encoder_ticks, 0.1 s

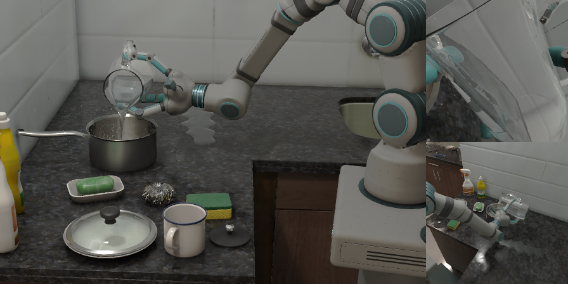R joints 37 16 40 86 140 61 -96, 716 -255 157, 100 -4 3, -5 -87 49, 127, tips 0 -65 178, 66 37 179, -74 25 178. Camera 135 1433 763, 19 -90 -39, -98 -21 2
2465,2232,2508,3023,3642,2747,955,127,0,-65,178,66,37,179,-74,25,178

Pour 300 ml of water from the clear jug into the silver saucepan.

2464,2226,2510,3025,3642,2747,933,112,0,-53,177,37,21,175,-36,21,175
